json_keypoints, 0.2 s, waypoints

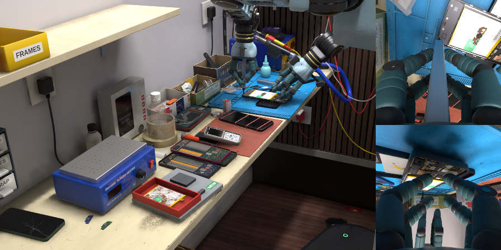R 377 -25 44, 54 47 -70, -66 75 0, 13, tips 19 -15 130, 19 14 131, -19 15 131, -19 -15 131. L 483 37 77, -1 8 -100, -86 -52 -4, 7, tips 18 12 131, 19 -11 131, -19 -5 130, -19 5 130. Base. Camera -528 1255 645, 66 -62 -42, -70 -71 -5
{"right": {"points": [312.1, -81.5, 128.2, 387.3, -37.7, 43.9, 365.7, -13.0, 44.0], "thumb": [18.9, -14.6, 130.5], "index": [18.6, 14.4, 131.1], "middle": [-18.6, 14.9, 131.1], "ring": [-18.6, -14.6, 131.2]}, "left": {"points": [483.7, 27.3, 196.8, 471.2, 30.5, 76.8, 494.2, 44.3, 77.8], "thumb": [18.4, 12.4, 130.5], "index": [18.6, -10.7, 130.6], "middle": [-18.6, -5.0, 129.6], "ring": [-18.6, 5.3, 129.6]}, "base": [0.0, 0.0, 0.000]}

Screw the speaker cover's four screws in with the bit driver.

{"right": {"points": [313.5, -82.2, 122.1, 388.8, -39.6, 37.2, 366.8, -14.2, 37.1], "thumb": [19.0, -13.7, 131.4], "index": [18.6, 16.5, 132.1], "middle": [-18.6, 15.3, 131.2], "ring": [-18.6, -14.8, 131.3]}, "left": {"points": [490.4, 30.1, 191.8, 485.7, 41.1, 72.0, 505.6, 38.8, 72.7], "thumb": [18.9, -2.2, 124.0], "index": [19.6, 14.9, 115.8], "middle": [-18.6, 15.3, 118.2], "ring": [-18.6, -14.6, 117.3]}, "base": [-0.1, -0.1, 0.000]}
